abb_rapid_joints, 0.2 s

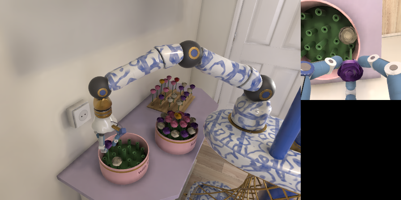R joints -32 60 27 55 -25 69 0, 506 427 188, 0 0 -100, 58 82 0, 31, tips 0 -24 146, 20 11 146, -20 11 146. Torso joints 584. Base. Camera 96 815 725, 43 -74 -52, -86 -51 3
MoveAbsJ [-31.8,60.4,26.9,55.0,-24.7,69.3,0.4], vmax, fine, tool0;
g_MoveTo 30.6;
Set_thumb [0.0,-24.3,146.0];
Set_index [20.0,10.7,145.9];
Set_middle [-19.9,11.4,146.0];
Set_torso [583.7];
Set_base [0.0,0.0,0.0];

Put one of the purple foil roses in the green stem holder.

MoveAbsJ [-32.0,61.5,26.7,54.7,-24.9,68.5,0.4], vmax, fine, tool0;
g_MoveTo 15.6;
Set_thumb [0.0,-22.7,145.5];
Set_index [17.1,9.4,144.9];
Set_middle [-17.6,10.4,145.0];
